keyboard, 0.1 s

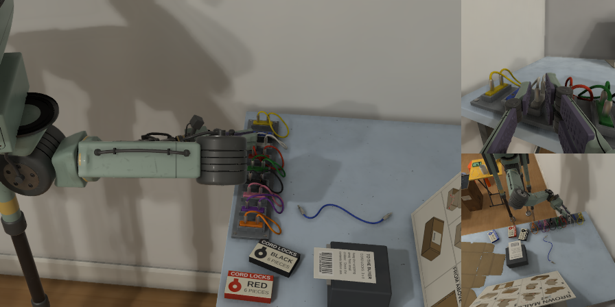R 43 969 1222, 96 1 27, 27 1 -96, 20. Base. Camera 1015, 0 64 77, 100 0 0

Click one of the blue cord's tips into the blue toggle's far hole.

> d1 r14 s3 k1 e1 j7
